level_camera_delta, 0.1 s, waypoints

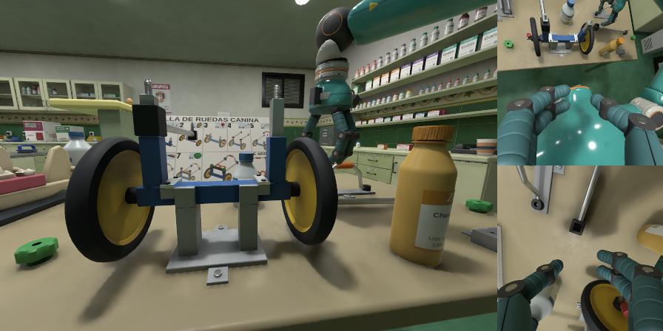R 163 31 363, -1 100 5, 42 5 -91, 44, tips 0 -31 145, 12 30 147, -12 30 146. L -90 -259 -29, 34 86 38, 94 -33 -9, 26, tips 0 22 145, 12 -21 146, -12 -21 146. Base. Head -8 9. Camera 1076, 0 15 99, 100 0 0

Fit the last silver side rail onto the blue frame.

R570556525495539501499t500500500i500500500m500501500 L500500499500500500501t500500500i500500500m500500500 B500500500
